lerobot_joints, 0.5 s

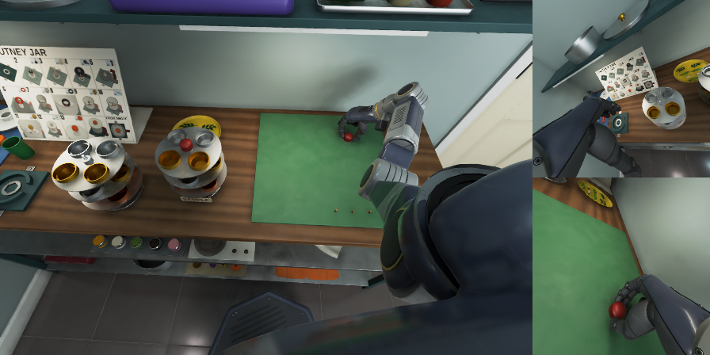R joints 45 51 8 37 31 -82 -83, 526 -525 25, 0 0 -100, 87 49 0, 26, tips 15 26 124, 24 67 126, 6 67 125, -10 40 65, -22 39 59. L joints 69 88 -48 95 76 -97 19, 485 366 394, 0 0 -100, -100 0 0, 96, tips 15 12 123, 21 -106 124, 4 -106 125, -13 -107 122, -28 -104 102. Torso joints 648. Base. Head -22 57. Camera 98 -27 656, 50 -21 -84, -38 -92 0
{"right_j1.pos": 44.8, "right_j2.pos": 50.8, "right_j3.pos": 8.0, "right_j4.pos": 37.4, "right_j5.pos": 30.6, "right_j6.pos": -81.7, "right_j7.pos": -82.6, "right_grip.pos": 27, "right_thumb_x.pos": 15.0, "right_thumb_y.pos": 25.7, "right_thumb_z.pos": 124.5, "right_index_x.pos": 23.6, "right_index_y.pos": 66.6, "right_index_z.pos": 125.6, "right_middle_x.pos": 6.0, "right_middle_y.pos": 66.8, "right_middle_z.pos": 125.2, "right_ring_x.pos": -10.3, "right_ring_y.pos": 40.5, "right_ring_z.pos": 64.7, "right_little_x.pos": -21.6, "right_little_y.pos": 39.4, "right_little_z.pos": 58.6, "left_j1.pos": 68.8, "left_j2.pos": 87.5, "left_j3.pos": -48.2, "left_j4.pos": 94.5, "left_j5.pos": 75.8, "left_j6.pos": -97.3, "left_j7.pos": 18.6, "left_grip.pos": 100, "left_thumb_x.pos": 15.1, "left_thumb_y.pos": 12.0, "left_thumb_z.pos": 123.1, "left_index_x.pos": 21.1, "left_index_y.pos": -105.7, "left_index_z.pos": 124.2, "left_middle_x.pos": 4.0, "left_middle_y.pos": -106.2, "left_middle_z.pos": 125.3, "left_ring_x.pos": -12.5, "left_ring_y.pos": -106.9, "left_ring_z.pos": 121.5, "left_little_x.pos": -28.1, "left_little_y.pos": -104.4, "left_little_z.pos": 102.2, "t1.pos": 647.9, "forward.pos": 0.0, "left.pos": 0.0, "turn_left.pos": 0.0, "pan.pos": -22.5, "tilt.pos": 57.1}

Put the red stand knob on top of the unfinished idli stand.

{"right_j1.pos": 44.8, "right_j2.pos": 48.3, "right_j3.pos": 8.0, "right_j4.pos": 46.1, "right_j5.pos": 30.6, "right_j6.pos": -87.2, "right_j7.pos": -79.6, "right_grip.pos": 11, "right_thumb_x.pos": 15.9, "right_thumb_y.pos": 40.4, "right_thumb_z.pos": 120.7, "right_index_x.pos": 22.7, "right_index_y.pos": 59.5, "right_index_z.pos": 123.5, "right_middle_x.pos": 6.0, "right_middle_y.pos": 58.8, "right_middle_z.pos": 122.2, "right_ring_x.pos": -10.1, "right_ring_y.pos": 40.6, "right_ring_z.pos": 59.4, "right_little_x.pos": -20.7, "right_little_y.pos": 40.1, "right_little_z.pos": 54.8, "left_j1.pos": 68.8, "left_j2.pos": 87.5, "left_j3.pos": -48.1, "left_j4.pos": 94.6, "left_j5.pos": 75.9, "left_j6.pos": -97.3, "left_j7.pos": 18.6, "left_grip.pos": 100, "left_thumb_x.pos": 15.1, "left_thumb_y.pos": 12.0, "left_thumb_z.pos": 123.1, "left_index_x.pos": 21.1, "left_index_y.pos": -105.7, "left_index_z.pos": 124.2, "left_middle_x.pos": 4.0, "left_middle_y.pos": -106.2, "left_middle_z.pos": 125.3, "left_ring_x.pos": -12.5, "left_ring_y.pos": -106.9, "left_ring_z.pos": 121.5, "left_little_x.pos": -28.1, "left_little_y.pos": -104.4, "left_little_z.pos": 102.2, "t1.pos": 647.9, "forward.pos": 0.1, "left.pos": 0.2, "turn_left.pos": 0.0, "pan.pos": -22.4, "tilt.pos": 57.0}
